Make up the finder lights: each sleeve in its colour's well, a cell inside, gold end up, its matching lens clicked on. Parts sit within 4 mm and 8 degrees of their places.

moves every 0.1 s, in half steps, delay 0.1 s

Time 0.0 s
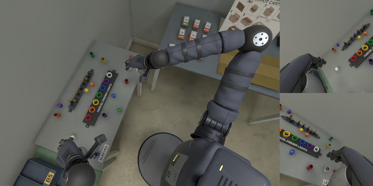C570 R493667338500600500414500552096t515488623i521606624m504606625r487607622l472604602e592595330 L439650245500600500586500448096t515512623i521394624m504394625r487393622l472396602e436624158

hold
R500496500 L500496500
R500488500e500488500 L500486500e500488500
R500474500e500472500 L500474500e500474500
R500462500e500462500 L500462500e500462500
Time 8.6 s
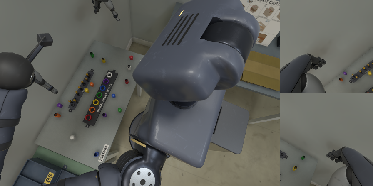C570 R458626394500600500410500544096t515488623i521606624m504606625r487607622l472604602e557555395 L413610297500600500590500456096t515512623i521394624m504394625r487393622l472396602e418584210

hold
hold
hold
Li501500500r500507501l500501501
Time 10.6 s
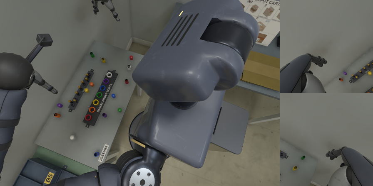C570 R458626394500600500410500544096t515488623i524605624m506606625r490540571l478539563e557555395 L413610297500600500590500456096t515512623i524395624m506394625r490460566l479461560e418584210

hold
Rr500500498 L500504502
Rr500500499 L501510504500502500500
L499518506498506500500e494516503
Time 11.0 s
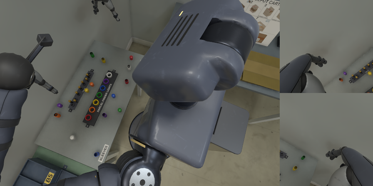C570 R458626394500600500410500544096t515488623i524605624m506606625r490540567l479539560e557555395 L413611298500600500590500456096t515512623i524395624m506394625r490460566l479461560e418584210

L499526508498508498500e491528505
L500534510498510498500e489538508
L500542512498512500500e489544510
L502550514498514498500e491546505
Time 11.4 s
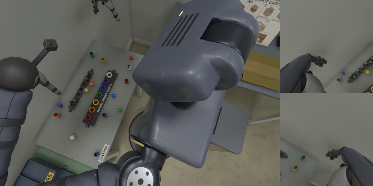C570 R458626394500600500410500544096t515488623i524605624m506606625r490540566l479539560e557555395 L413618300501600498586499449096t515512623i524395624m506394625r490460566l479461560e415592212

L504554516500514498500e491556505
L506560515500516498500e493562505
Re502504502 L510566515500516498500e495570507
L512570514500516498500e499574506
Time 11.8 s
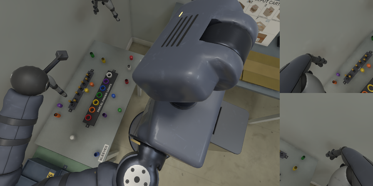C570 R458626394500600500410500544096t515488623i524605624m506606625r490540566l479539560e557555395 L414633303502600497579497438096t515512623i524395624m506394625r490460566l479461560e414605213

Re498494500 L514572514502518500500e503580504
L518576511502518500500e508584499
L521576507502518498500e514590498
L523572505504516497500e521588495
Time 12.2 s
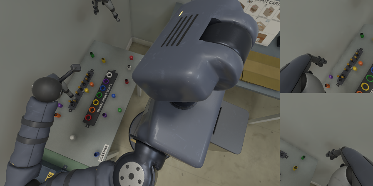C570 R458626394500600500410500544096t515488623i524605624m506606625r490540566l479539560e557555395 L418647306503600498571497429096t515512623i524395624m506394625r490460566l479461560e415623214

L525576504504514497500e529592491
L528576500504514499500e537590488
L530574495504512499500e542586485
L529570493504510499500e546582483
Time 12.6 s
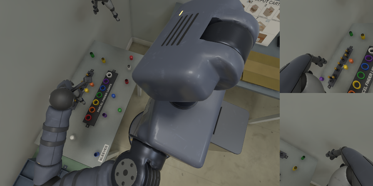C570 R458626394500600500410500544096t515488623i524605624m506606625r490540566l479539560e557555395 L424663306504600501563498422096t515512623i524395624m506394625r490460566l479461560e423642211

L531566489504510501500e554578480
L530562487502508502500e555572477
L530560483502506502500e559564477
L530556481e561558474
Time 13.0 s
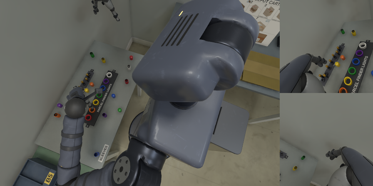C570 R458626394500600500410500544096t515488623i524605624m506606625r490540566l479539560e557555395 L430677304503600502558500419096t515512623i524395624m506394625r490460566l479461560e435658207

L529550479500504502500e561552474
L527546478e561544474
L525542476498502502500e559538475
L523538476e555530475
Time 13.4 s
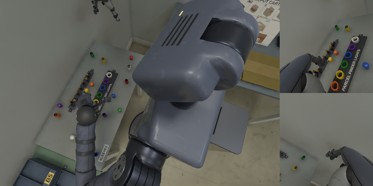C570 R458626394500600500410500544096t515488623i524605624m506606625r490540566l479539560e557555395 L436687299502600502556501417096t515512623i524395624m506394625r490460566l479461560e448668202

L521534477498500502500e549526478
L519528479498500502500e546520481
L515522481498502502500e538514484
L512518484e532510487
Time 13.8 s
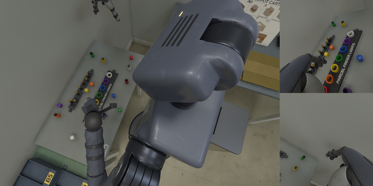C570 R458626394500600500410500544096t515488623i524605624m506606625r490540566l479539560e557555395 L440694294501600501556501417096t515512623i524395624m506394625r490460566l479461560e458672197

L510514486498500500500e525508490
L507510491e516504496
L503506495
hold
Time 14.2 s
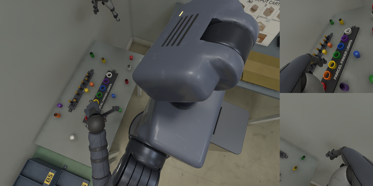C570 R458626394500600500410500544096t515488623i524605624m506606625r490540566l479539560e557555395 L441696292501600500556500417096t515512623i524395624m506394625r490460566l479461560e462673196

hold
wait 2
R503504504
R507510507500498500500
R512516510e513526516
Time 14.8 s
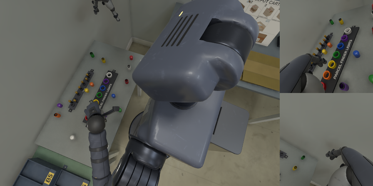C570 R459627395500600500410500543096t515488623i524605624m506606625r490540566l479539560e558556396 L441696292501600500556500417096t515512623i524395624m506394625r490460566l479461560e462673196

R517524516500496498500e518538524
R519532519e520546525
R521540521500496498500e524554527
R525546520500494498500e529564528
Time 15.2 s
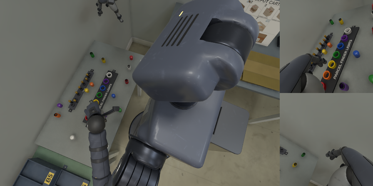C570 R463634399501600500409501541096t515488623i524605624m506606625r490540566l479539560e562566401 L442696292501600500556500417096t515512623i524395624m506394625r490460566l479461560e462673196

R527552518502492500500e533576527
R529560516502492500500e534586525
R530566514500492498500e534594521
R530570510500492498500e533600515
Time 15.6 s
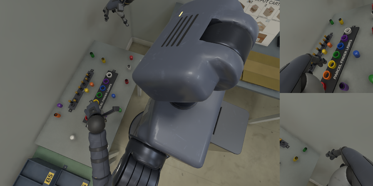C570 R470649403502600500406502535096t515488623i524605624m506606625r490540566l479539560e569584407 L442696292501600500556500417096t515512623i524395624m506394625r490460566l479461560e462673196

R529576502500492498500e534608509
R527578494500492500500
R524578488500492500500
R521576481500492500500
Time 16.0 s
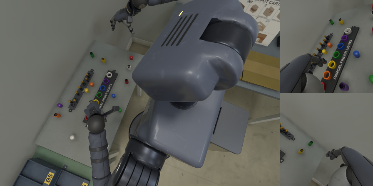C570 R475664402502600500405502530096t515488623i524605624m506606625r490540566l479539560e577610407 L441696292501600500556500417096t515512623i524395624m506394625r490460566l479461560e462673196

R518576475500492500500e520604475
R514572470500492500500e517608467
R511566464500492502500e512606458
R508560460500494502500e511600452
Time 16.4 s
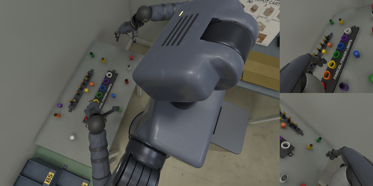C570 R478679396502600500403502524096t515488623i524605624m506606625r490540566l479539560e581633400 L441696292501600500556500417096t515512623i524395624m506394625r490460566l479461560e462673196

R506554461500496500500e507592450
R504546459500496500500e502582449
R500540460500496502500e500572449
R498534464e498564450
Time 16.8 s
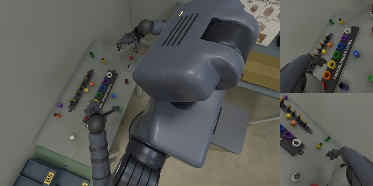C570 R479690387501600500402501521096t515488623i524605624m506606625r490540566l479539560e582651389 L441696292501600500556500417096t515512623i524395624m506394625r490460566l479461560e462673196

R499528468500498502500e497554454
R497522470e496542460
R498516476500498500500e495532466
R499510482e496524474
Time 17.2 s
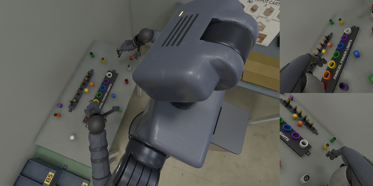C570 R479695381500600500402500519096t515488623i524605624m506606625r490540566l479539560e581661380 L441696292501600500556500417096t515512623i524395624m506394625r490460566l479461560e462673196

R500508488e498516484
hold
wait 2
R498502500t500508501i500489501m500492500 Lt500492501i500511501m500508500
Rt500512501i500485501m500488500 L500502500t500488501i500515501m500512500
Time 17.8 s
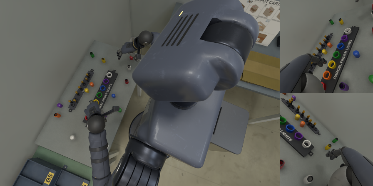C570 R479696379500600500402500519096t515488623i524605625m506606625r490540566l479539560e581663378 L441696292501600500556500417096t515512623i524395625m506394625r490460566l479461560e462673196

R500506500t500512501i500487500m500488500 L500506500t500488501i500513500m500512500
R500510500t500512500i500489500m500488500 L502510500t500488500i500511500m500512500
R500514500t500513500i500488500m500488500 L502514500498500502500t500487500i500512500m500512500
R500516500t500512500i500488500m500488500 L500516500t500488500i500512500m500512500
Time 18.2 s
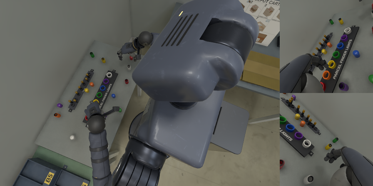C570 R479698379500600500402500519065t515506624i524584626m506588625r490540566l479539560e581663377 L442698292500600500556500417064t515494624i524416626m506412625r490460566l479461560e463673195

R500518500t500512500i500495500m500488500 L500520500t500488500i500505500m500512500
R500522500t500504500i500495500m500495500 L500522500t500496500i500505500m500505500
R502526500t500503500m500495500 L500526498t500497500m500505500
R500526500t500503500 L500528498t500497500
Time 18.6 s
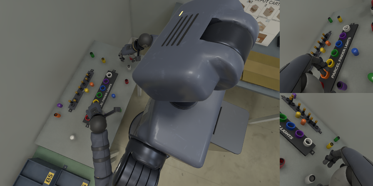C570 R479702379500600500402500519047t515516624i524577625m506578625r490540566l479539560e582664376 L442702292500600500556500417047t515484624i524423625m506422625r490460566l479461560e465674194

R500526500500500502500t500504500i500498500m500497500 L500526500t500492499i499504499m500505499r500500499l500500499
R500524500t501515498i499492499m500492498r500500498l500500498 L500524500t500498500i500501500m500501500
R500520500t500501500i499500500m500499500r500501500l500499500 L500520500i500499500
R500518500i500502500m500502500r500500501l500500501 L500516500
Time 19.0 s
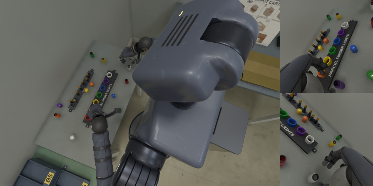C570 R479708379500600500402500519032t516525624i523571625m506571624r490540565l479539559e582665374 L442708292500600500556500417039t515480624i524426625m506426625r490460566l479461559e467674193

R500514500r500500501l500500501 L500514500i500499500l500500501
R500510500 L500510500r500500501
R500506500 L500506500
R500504500 L500504500
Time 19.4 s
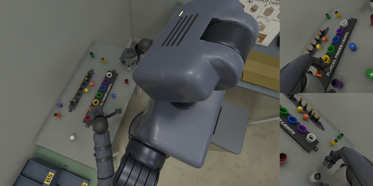C570 R479710379500600500402500519041t515519624i524575625m506575625r490540566l479539560e582666373 L441710292500600500556500417041t515481624i524425625m506425625r490460566l478461560e468674193

R500502500
hold
hold
R502510498 L500512500
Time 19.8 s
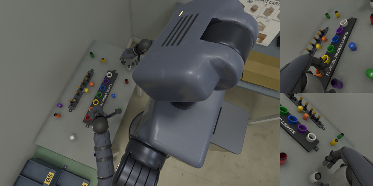C570 R479711379500600500402500519041t515519624i524575625m506575625r490540566l479539560e582666373 L441711292500600500556500417041t515481624i524425625m506425625r490460566l478461560e468674193

R502524498 L502524500
R502534498 L502532500
R502536500 L500536500
R500532500 L500532500
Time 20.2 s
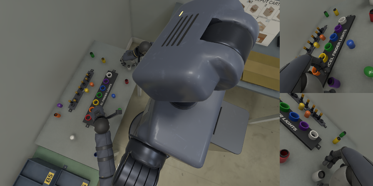C570 R479717379500600500402500519041t515519624i524575625m506575625r490540566l479539560e583667371 L442717292500600500556500417041t515481624i524425625m506425625r490460566l478461560e470675193

R500522500 L500522500
R500510500 L500512500
R500504500
hold
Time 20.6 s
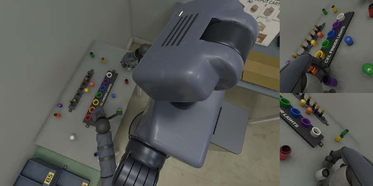C570 R479720379500600500402500519041t515519624i524575625m506575625r490540566l479539560e583668370 L442720292500600500556500417041t515481624i524425625m506425625r490460566l478461560e471675193

hold
R500500500t500505500i500496500m500496500
Rt500513500i500488500m500489500
Rt500513500i500488500m500489500
Rt500504500i500492500m500492500
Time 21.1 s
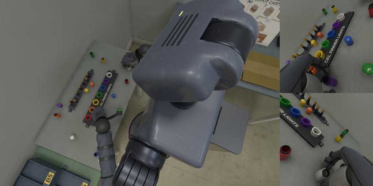C570 R479721379500600500402500519022t515529625i524565626m506566625r490540566l479539560e582668370 L442720292500600500556500417041t515481624i524425625m506425625r490460566l478461560e471675193

Rt501509497i499495498m500496498r500500499l500500499
Rt503525491i498489496m500491496r500500497l500500497
Rt505538482i497483493m499485492l501500497
Rt505537481i497481492m499484492r500500497
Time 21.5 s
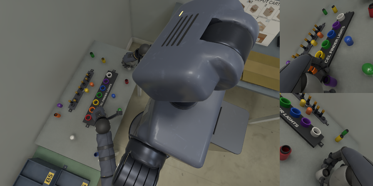C570 R479721379500600500402500519016t515533624i523563625m506564624r490540564l479539557e583668370 L442720292500600500556500417041t515481624i524425625m506425625r490460566l478461560e471675193

R498490498t505537482i497479492m499482492r500500497l501501498
R493478497500498500500t505535482m500482492r500500497l501501498
R472466490500496500500r500500497l500500498
R450460479500494500500t504534483i497480492m501484492r500500497l500500498
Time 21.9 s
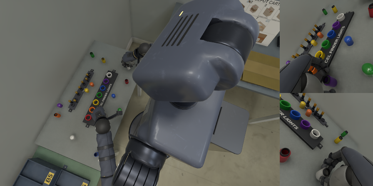C570 R476716378500600500402500518015t515534623i524564625m504563624r490540561l479540555e580668371 L442720292499600500556500417041t515481624i524425625m506425625r490460566l478461560e471675193

R429462470500490500500t504532485i497481493m501484493l500500498 L498500500
R418470466500488498500t504530486m501485493r500501497l500501498
R412476465498486500500t503529487i498482494m500486494l500501498
R412480465498484500500t503525489i498484494m500487494
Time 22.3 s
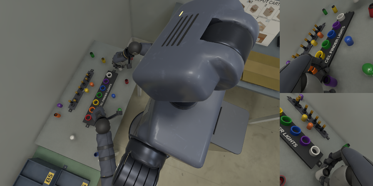C570 R459710371500600500400500509016t515533623i524564625m506564625r490541557l479541552e562674373 L441720292500600500556500417041t515481624i524425625m506425625r490460566l478461560e471675193

R420490468500488500500t501518494i498488496m500491496r499501499l500501499
R431498472500490500500t501517494i498489496l500501499
R455508481m499492497r500501499
R478514489t503519494i499490497r500502499
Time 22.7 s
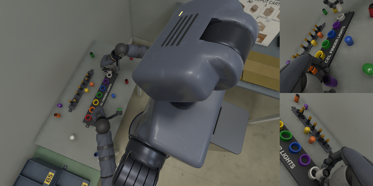C570 R444710364501600500400501502016t514532624i524563625m506564625r490542556l478542551e547677372 L441720292500600500556500417041t515481624i524425625m506425625r490460566l478461560e471675193

R493510495500500502500t503522492i498489496m500490496
Rt504524491i498488496m500489496
hold
hold
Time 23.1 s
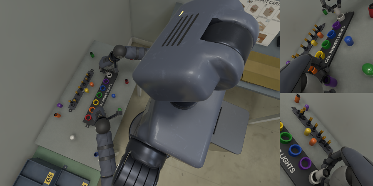C570 R444710364500600500400500502016t514532624i524563625m506563625r490543556l478542551e546678371 L442720292500600500556500417041t515481624i524425625m506425625r490460566l478461560e471675193

R500510500
R502520500
R504522499
R502518500
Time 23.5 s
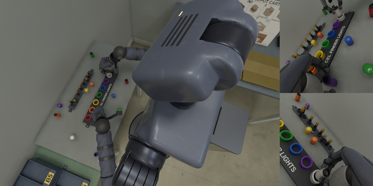C570 R444714364500600500400500502016t514532624i524563625m506563625r490543556l478542551e547678371 L441720292500600500556500417041t515481624i524425625m506425625r490460566l478461560e471675193

R500518500
R500520500
R500516500
R500510500
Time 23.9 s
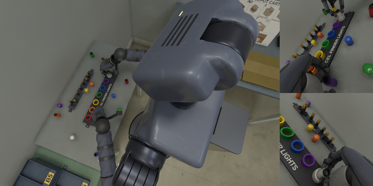C570 R444718364500600500400500502016t514532624i524563625m506563625r490543556l478542551e548679370 L441720292500600500556500417041t515481624i524425625m506425625r490460566l478461560e471675193

hold
hold
Rt503517494i498491497m500492497 Lt500496500i500504500m500504500
R500502500t501506498i499497499m500497499 L500502500t500488500i500512500m500512500
Rt500499500i500501500m500501500 Lt500488500i500512500m500512500
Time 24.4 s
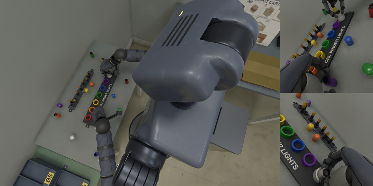C570 R444718364500600500400500502017t515532624i524563625m506563625r490543556l478542551e548679370 L441720292500600500556500417037t515479624i524427625m506427625r490460566l478461560e471675193

Rt500498500i500502500m500502500 Lt500492500m501507500
R500494500t500497500i500503500m500504500 Lt501490497i499505499m500505498r500499499l501500499
R500484500t500497500i500504500m500504500 Lt502476491i498511496m500511495r500500497l501500497
R500468500t500493500i500507500m500507500r500498504l500498504 Lt504463482i497518493m499518491
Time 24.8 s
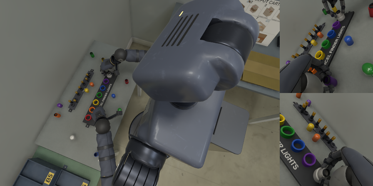C570 R444717364500600500400500502023t515528624i524566625m506567625r490543556l478542551e547679370 L442721292500600500556500417018t515469624i524437625m506437625r490460566l479461560e471675193

R498460502i500505500m500505500r500499504l500499503 Lt505463482i497519492m499519491r500500497l501500497
R488460514r500498507l501498506 Li497520492m499520490r500500497l501500497
R478470530500502500500l501499503e471494510 L500498500r500500497
R465480546500504500500r500500503l500500503 L499486504t504466483r500500497l500500498
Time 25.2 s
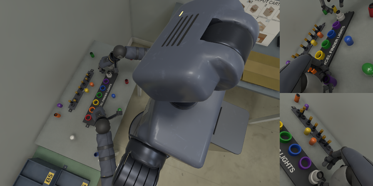C570 R442709367500600500400500502035t514522624i524571625m506572625r490541563l479539556e544677372 L442720292500600500556500417015t516468624i523437625m507437625r490460561l479461555e471675193

R454488556500506500500r500500502l500500502 L498474514t504468485i498518493m498518491r500500497l500500498
R451492562500508500500r500500502 L498466543t503470487i498517494m498517492l500500498
R449498564500508500500l500500502 L499464573t503472488i498516494m499516493r500499498l500499498
R449500564500508500500r500500502 L498468595t503474489i497515494m500515493
